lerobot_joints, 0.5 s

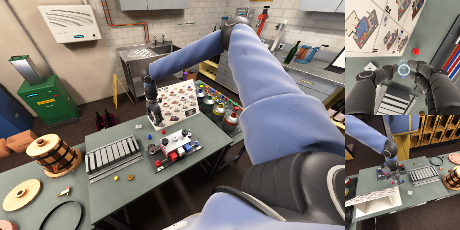R joints 107 38 -126 104 -63 7 -47, 760 -255 126, 1 0 -100, -94 -34 -1, 19, tips 0 -20 176, 15 21 178, -15 21 177. Torso joints 794. Base. Camera 131 -48 776, 64 -36 -67, -49 -87 0
{"j1.pos": 107.4, "j2.pos": 38.0, "j3.pos": -125.9, "j4.pos": 104.0, "j5.pos": -62.5, "j6.pos": 6.9, "j7.pos": -46.5, "grip.pos": 12, "thumb_x.pos": 0.0, "thumb_y.pos": -20.2, "thumb_z.pos": 175.7, "index_x.pos": 15.2, "index_y.pos": 20.9, "index_z.pos": 177.6, "middle_x.pos": -15.2, "middle_y.pos": 20.8, "middle_z.pos": 177.4, "t1.pos": 793.9, "forward.pos": 0.0, "left.pos": 0.0, "turn_left.pos": 0.0}

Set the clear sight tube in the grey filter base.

{"j1.pos": 111.2, "j2.pos": 51.0, "j3.pos": -126.4, "j4.pos": 112.8, "j5.pos": -67.2, "j6.pos": 4.3, "j7.pos": -64.8, "grip.pos": 2, "thumb_x.pos": 0.0, "thumb_y.pos": -4.5, "thumb_z.pos": 169.7, "index_x.pos": 15.2, "index_y.pos": 8.0, "index_z.pos": 173.4, "middle_x.pos": -15.2, "middle_y.pos": 8.2, "middle_z.pos": 172.7, "t1.pos": 793.6, "forward.pos": 0.0, "left.pos": 0.0, "turn_left.pos": 0.0}
